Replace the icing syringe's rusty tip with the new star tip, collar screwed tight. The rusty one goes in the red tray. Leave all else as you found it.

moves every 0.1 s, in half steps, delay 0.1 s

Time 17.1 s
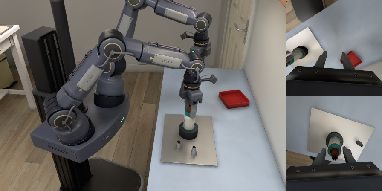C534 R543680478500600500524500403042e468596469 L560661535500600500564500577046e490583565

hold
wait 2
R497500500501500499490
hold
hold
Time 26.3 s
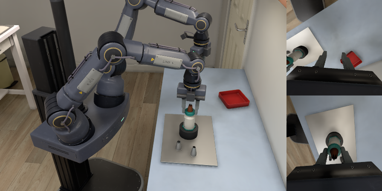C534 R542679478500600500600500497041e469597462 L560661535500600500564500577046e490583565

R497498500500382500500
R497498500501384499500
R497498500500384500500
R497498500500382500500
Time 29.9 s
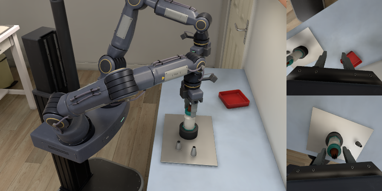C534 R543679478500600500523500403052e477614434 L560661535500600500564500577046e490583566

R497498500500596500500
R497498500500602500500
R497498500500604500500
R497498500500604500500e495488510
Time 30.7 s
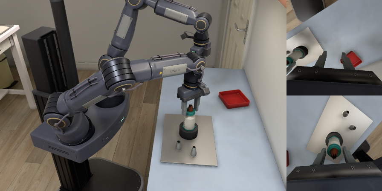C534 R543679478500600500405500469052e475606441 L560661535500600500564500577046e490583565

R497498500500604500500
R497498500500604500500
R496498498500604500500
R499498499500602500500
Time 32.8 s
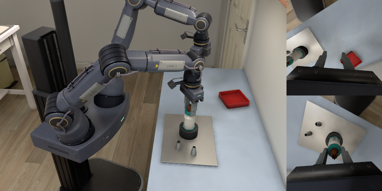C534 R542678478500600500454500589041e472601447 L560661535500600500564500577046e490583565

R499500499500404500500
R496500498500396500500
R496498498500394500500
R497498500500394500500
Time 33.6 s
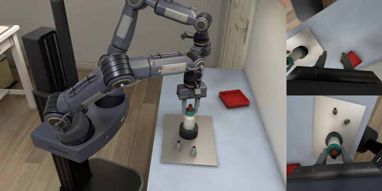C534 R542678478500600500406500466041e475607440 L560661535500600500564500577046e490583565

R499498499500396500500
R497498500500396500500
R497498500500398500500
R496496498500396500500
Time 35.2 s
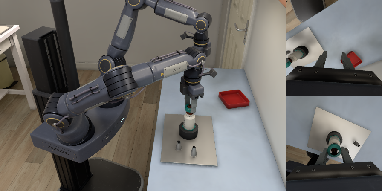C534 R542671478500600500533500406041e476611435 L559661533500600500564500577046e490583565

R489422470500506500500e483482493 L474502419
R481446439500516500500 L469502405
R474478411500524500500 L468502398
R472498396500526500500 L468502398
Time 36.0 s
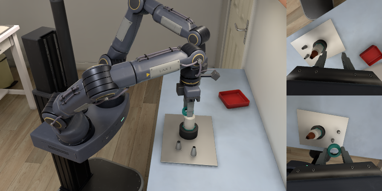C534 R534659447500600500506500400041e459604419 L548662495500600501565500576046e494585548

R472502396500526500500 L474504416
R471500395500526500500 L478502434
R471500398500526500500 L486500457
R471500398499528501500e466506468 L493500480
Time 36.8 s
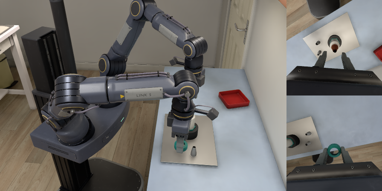C534 R523660407500600500471500404041e445603408 L542663477500600500565500576046e496587538

R487500455497512500500
R494498478499506501500
hold
R500498503500500500500
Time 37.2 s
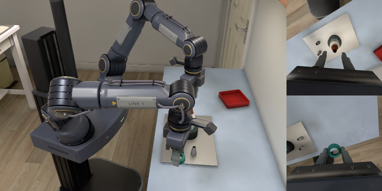C534 R520660396500600500462500408041e442604406 L542663477500600500565500576046e496587539

hold
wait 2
R498498504
R500498506 L498500504
hold
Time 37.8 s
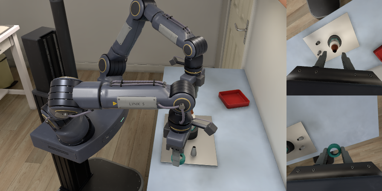C534 R521660396500600500462500408041e443604406 L542663477500600500565500576046e496587539

hold
L500498503
hold
L500504503
L499518501
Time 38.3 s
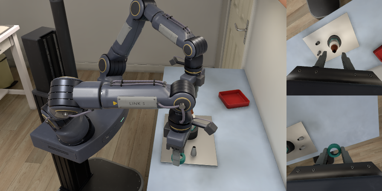C534 R521660397500600500462500408041e443604406 L542663478500600500565500576046e496587539

L499536501
L500548503
L500550503
L499540501
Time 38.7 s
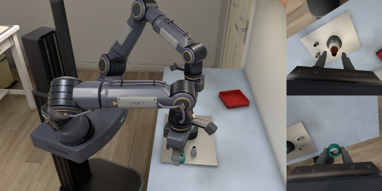C534 R521660397500600500462500408041e443604406 L543672478500600500565500576046e498588537

L499530501
L499522501
L499516501
hold
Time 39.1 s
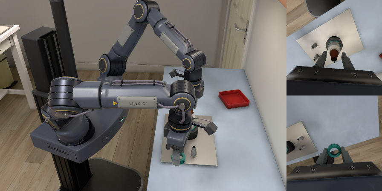C534 R521660397500600500462500408041e443604406 L543678478500600500565500576046e499589536

hold
L499498501499500499473
hold
L499500501500500500500
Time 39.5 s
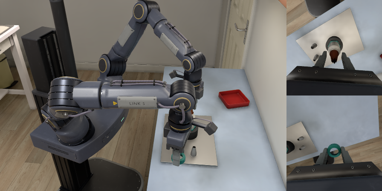C534 R521660397500600500462500408041e443604406 L543678478500600500565500576046e499589536

hold
hold
hold
L498496504
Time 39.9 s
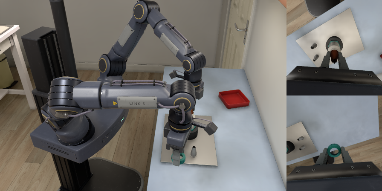C534 R521660397500600500462500408041e443604406 L543678478500600500565500576023e499589536

L500480503
L500464503500500500494
L505452509
L517454522
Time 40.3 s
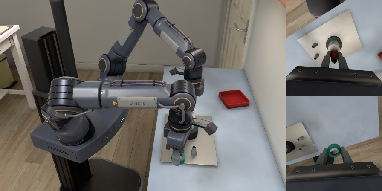C534 R521660397500600500462500408041e443604406 L543672478500600500565500576023e498588538

L540476542
L560508562
L572528572
L574530574
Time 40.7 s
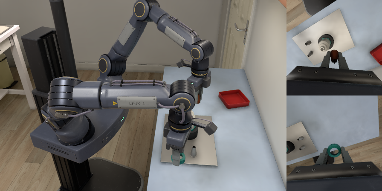C534 R521660397500600500462500408041e443604406 L554672489500600500565500576023e501589542

L575530578
L573528576
L575528575
L572528572
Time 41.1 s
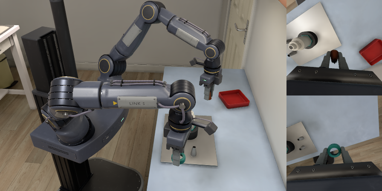C534 R521660397500600500462500408041e443604406 L570678504500600500565500576023e508594546

L574530574
L573530576
L573530576
L574530574
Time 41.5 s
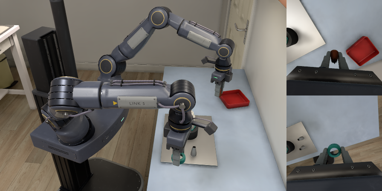C534 R521660397500600500462500408041e443604406 L584684518499600500565500576023e515599548

L574530574
L572528572
L569528572
L563526565
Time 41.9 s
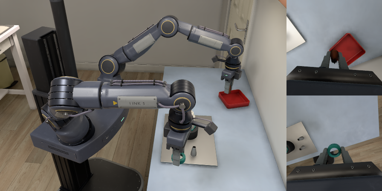C534 R521660397500600500462500408041e443604406 L602691534499600500565500576023e527615552

L543526545
L524526527
L508516509
hold
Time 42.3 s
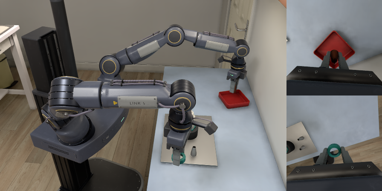C534 R521660397500600500462500408041e443604406 L608696541500600500565500576023e532623553

hold
L497498500
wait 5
L499512499
L500526497
L500538497
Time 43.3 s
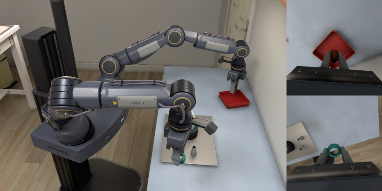C534 R521660397500600500462500408041e443604406 L608698541500600500565500576023e532624553

L499542499
L497536500
L497524500
L499518501
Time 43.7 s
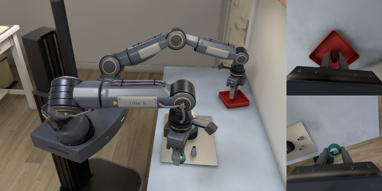C534 R521660397500600500462500408041e443604406 L609706540500600500565500576023e533627553

L499516501499500499523
L499510501
L497502500
hold
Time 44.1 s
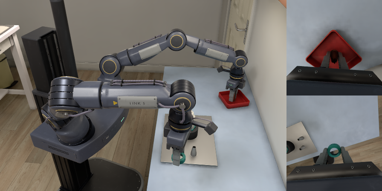C534 R521660397500600500462500408041e443604406 L609709540500600500565500576023e534628553

hold
hold
L499494501
L499480501
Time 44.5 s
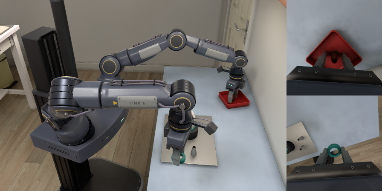C534 R521660397500600500462500408041e443604406 L609709540500600500565500576046e534628553

L496460498
L492436488
L486424475
L475436448500498500500
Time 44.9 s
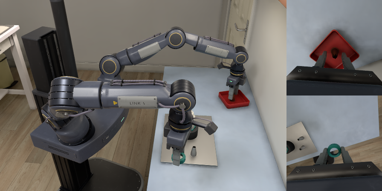C534 R521660397500600500462500408041e443604406 L608702539500600500565500576046e532625553

L462462421501496501500
L457482404
L456490403500496500500
L455492401
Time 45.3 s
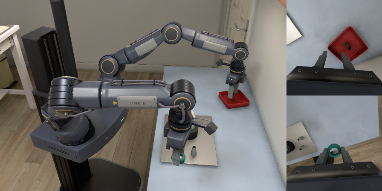C534 R521660397500600500462500408041e443604406 L601692522500600500563500577046e527615545

L453492402
L453492400499498501500
L453492402499496501500
L452492404500496500500
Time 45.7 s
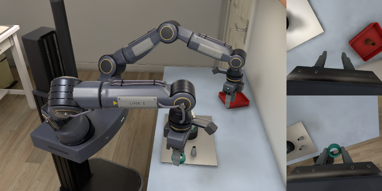C534 R521660397500600500462500408041e443604406 L592691502500600500562500579046e523612536

L447494405500496500500
L444496408
L439496410500498500500
L435496416499496499500
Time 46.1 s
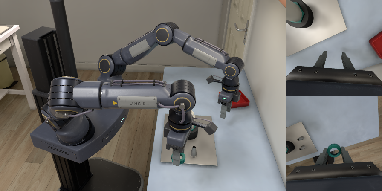C534 R521660397500600500462500408041e443604406 L582690484500600500560500580046e520611528

L431496420
L424498426499496501500
L419498433
L410500441500498500500
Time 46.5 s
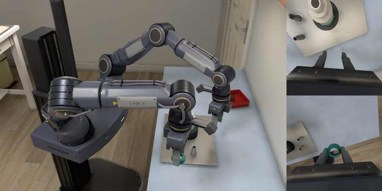C534 R521660397500600500462500408041e443604406 L566690466500600500557500582046e512607519

L404498452500498500500
L398498467500496500500
L395498478499496501500
L400500487
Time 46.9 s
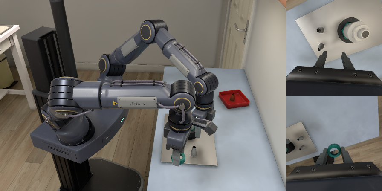C534 R521660397500600500462500408041e443604406 L548690457501600500556500583046e505602516

L411502491500498500500
L437512495500498500500
L466520498
L489516502
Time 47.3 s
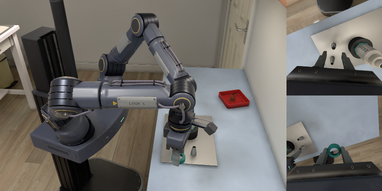C534 R521660397500600500462500408041e443604406 L530691455501600500555500584046e497596516

L496506501
hold
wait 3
L501500504
hold
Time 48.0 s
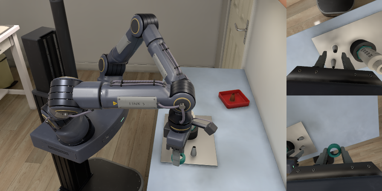C534 R521660397500600500462500408041e443604406 L529693454500600500554500584046e497596515

L501498504
hold
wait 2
L500512503
L498528504
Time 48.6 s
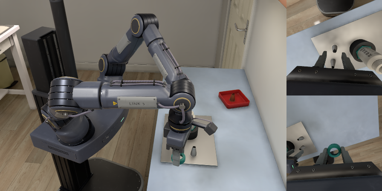C534 R521660397500600500462500408041e443604406 L529693455500600500554500584046e497596515

L500546506
L498550504
L500544503
L499532501
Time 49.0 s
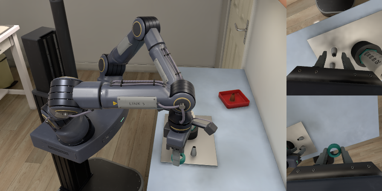C534 R521660397500600500462500408041e443604406 L529702455500600500554500584046e499599513

L499524501
L497520503
L500510503
L500502503
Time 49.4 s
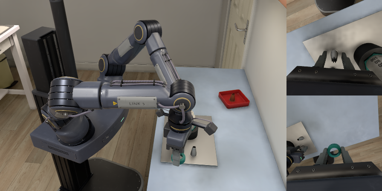C534 R521660397500600500462500408041e443604406 L529708455500600500554500584046e500601511

hold
L499498501500500500473
L499498501
hold
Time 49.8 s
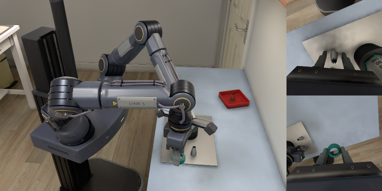C534 R521660397500600500462500408041e443604406 L529708455500600500554500584038e500602511

hold
hold
hold
L500494503500500500494
L500478503
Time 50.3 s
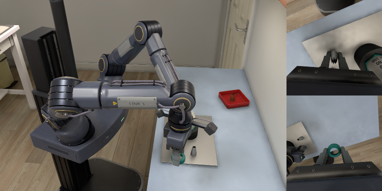C534 R521660397500600500462500408041e443604406 L529708455500600500554500584023e500602511

L500458503
L504430510
L507410520
L515398532
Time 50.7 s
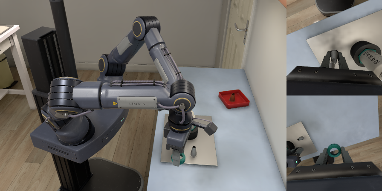C534 R521660397500600500462500408041e443604406 L530695457500600500554500584023e498596517

L520398538
L524400545
L527406551
L536432564
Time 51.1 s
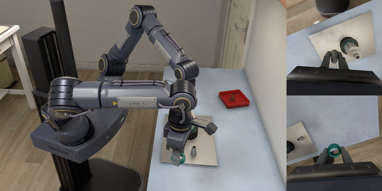C534 R521660397500600500462500408041e443604406 L534677464500600500555500584023e495590525

L540466572
L533496561
L520510541
L509510519
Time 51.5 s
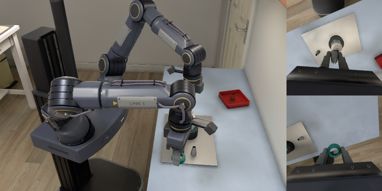C534 R521660397500600500462500408041e443604406 L542671477500600500554500584023e496587535

hold
hold
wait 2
L499510501
L497522503
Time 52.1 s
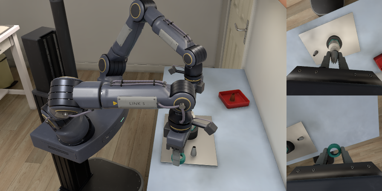C534 R521660397500600500462500408041e443604406 L543672478500600500554500584023e496587536

L497524503
L499520501
L499516501
L500514503500500500523
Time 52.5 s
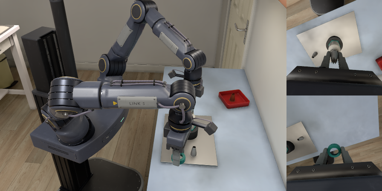C534 R521660397500600500462500408041e443604406 L543677478500600500554500584023e497588534

hold
L499502501
hold
hold
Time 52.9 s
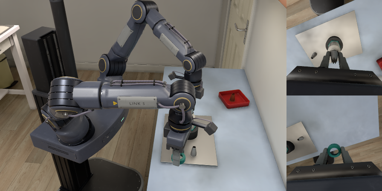C534 R521660397500600500462500408041e443604406 L543678478500600500554500584040e497588534

hold
R500498506 L500496503
R505498520500496500500 L500480503
R509500540500490500500 L498458504
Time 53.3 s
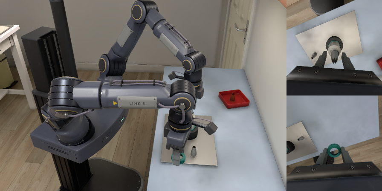C534 R521660398500600500462500407041e443604406 L543677478500600500554500584046e497588535

R515500565500484500500 L498430504
R519500585500478500500 L501414513
R524500599500474500500 L512432546499502499500
R525502603500474500500 L522462582500504500500
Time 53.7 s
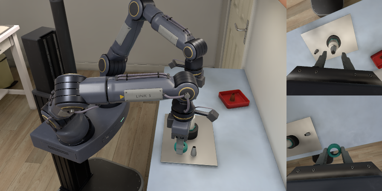C534 R525661413500600500476500403041e447603410 L544663481501600500555500584046e494585540

R526502608501472499500 L529486605500506500500
R526500608501472499500 L531498609500508500500
R525500606500474500500 L529504608500508500500
R525502606500474500500e551514533 L531504609500506500500
